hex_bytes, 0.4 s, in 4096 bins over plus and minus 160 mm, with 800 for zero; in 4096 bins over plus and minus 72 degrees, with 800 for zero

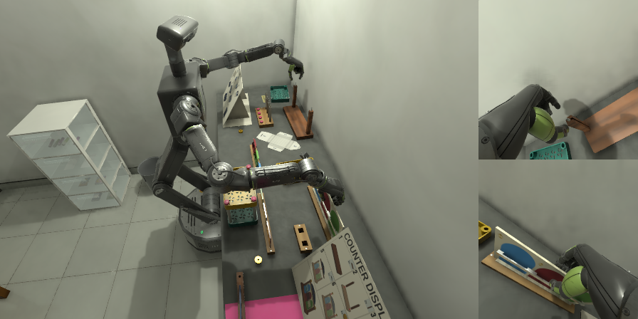R 288 797 577, 2 100 0, 100 -2 9, 18, tips 15 30 124, 21 63 125, 4 63 125, -13 64 122, -28 66 109. L 295 691 1417, 3 100 -2, -100 3 -9, 22, tips 15 -21 125, 15 -73 125, 6 -44 74, -10 -40 66, -21 -39 60. Base. Camera 925, -6 69 72, 100 8 0

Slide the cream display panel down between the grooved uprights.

7FB802804800800800EA880283F8008007C27FC8007C58068007B08007FF7C0800800800800800800800C51800800800800800800800800800800800800800800800800800800
